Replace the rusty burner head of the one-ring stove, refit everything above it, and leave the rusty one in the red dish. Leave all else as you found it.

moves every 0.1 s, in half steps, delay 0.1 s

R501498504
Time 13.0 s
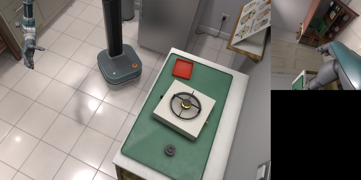C559 R374748453576493436442535427096t515488623i521606624m504606625r487607622l472604602e377674533

Rm500498500
Ri498500500m500481499r500489501l500498501
Ri496500500m500456485r500458494l502476507
Ri495500500m502445462r502437467l506446496
Rm502458456r503449447l507439468
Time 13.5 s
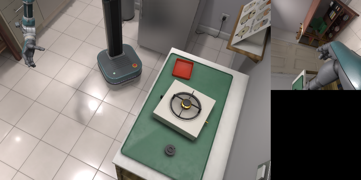C559 R374748453576493436442535427086t515488623i518605624m504573618r487578620l473590608e377674533

Ri498500500m502482468r502476456l504462454
Rr501496479l502488463
Rm500499494l500500483
Ri500499500m500500496r500501495l501500494
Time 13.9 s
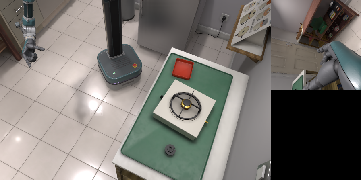C559 R374749453576493436442535427072t515488623i516605624m506544578r490540571l478539563e377674533

R514500498503500497500t500506501i500494501
R533506491506502492500t500511501i500489501
R560520478515502486500t500512501i499485501r500500499
R584536466524500479500t500513500i500486500
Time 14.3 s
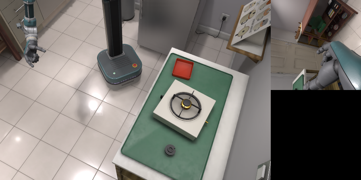C559 R378750451576492435442539428059t515496624i516596625m506544575r490541566l479539559e377674533

R603542459527498478500t500513500i500487500
R615540458530494480500t500513500i500488500
R625534463530492482500t500513500i500487500
R628526467529488486500t500511500i500488500
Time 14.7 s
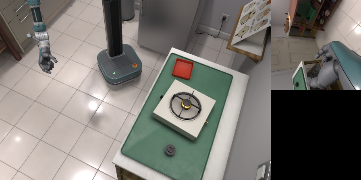C559 R398758442576493435452560437035t515511624i515579625m506544575r490540566l479539559e375680535

R629518472527486491500t500510500i500490500
R630510476526484495500t500509500i500496500
R618504484522486498500t500499500
R597500491519488501500t501510498i501487497m500500498r500500498l500501499
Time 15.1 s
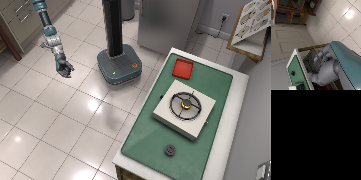C559 R425763436581499442462574445018t515523624i515569625m506544575r490540566l479539559e375692538

R580498498515490502500t500502500i500498500m500499500r500499500l500501500
R575496501513490503500t500509499i500493499m500500499r500500499
R575496503512490505500t499498501i499505501m500500501r500500501l500500501
R576492505512490507500t499499501e517486462
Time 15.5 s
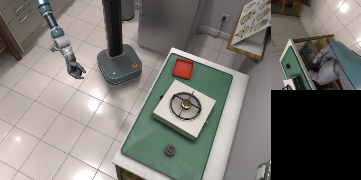C559 R441763434585505448465579450009t515529624i516563625m506543574r490540565l479540559e378697535

R576492507513488509500e520490466
R583486507511488512500t500499500e521502470
R607484513515484519500
R624474515517482527500
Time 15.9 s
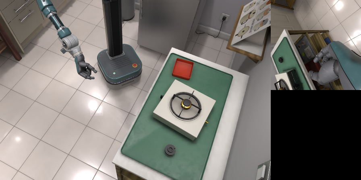C559 R457762434588515456463581455014t515526625i515566625m506544574r490540566l479539560e382697529

R629466520516482537500
R616462525512486546500
R594456527506492554500
R569452527501498558500
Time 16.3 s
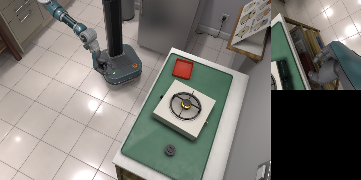C559 R481757438585543469447574458014t515526624i515567625m506544574r490540566l479539560e391703520

R545446530495504559500e566500445
R527442530487510561500
R511434532481516561500
R501432537476520560500
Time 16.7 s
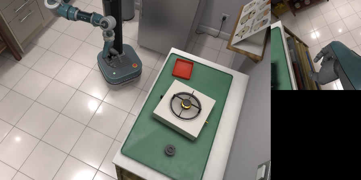C559 R488746443560571463421544456014t515526624i515567625m506544574r490540566l479539560e404704509

R494432539474524552500
R490440540474522544500e553488472
R490456532481518530500e536486480
R491474521489512520500e521486486
